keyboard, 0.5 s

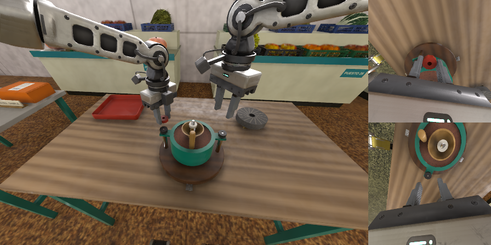R 118 211 299, 0 100 0, -51 0 86, 39. L -77 288 354, 1 100 -1, 63 0 77, 34. Base. Head 3 41. Camera 438, 0 66 75, 100 0 0

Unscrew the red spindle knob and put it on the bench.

R> a67 f3 w5 e20 L> a62 f45 w28 e20 x34
